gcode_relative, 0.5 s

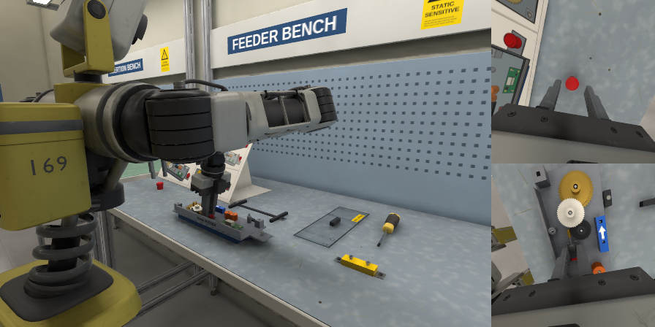R 352 8 44, 3 17 -98, 99 -14 0, 15. L 523 437 62, -3 -17 -98, -99 15 0, 45. Base. Camera -221 -506 343, 82 54 -20, 55 -83 0

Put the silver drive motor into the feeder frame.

T1 G91 G1 X0.2 Y0.0 Z1.6 A0.0 B0.0 C0.0 S24.8
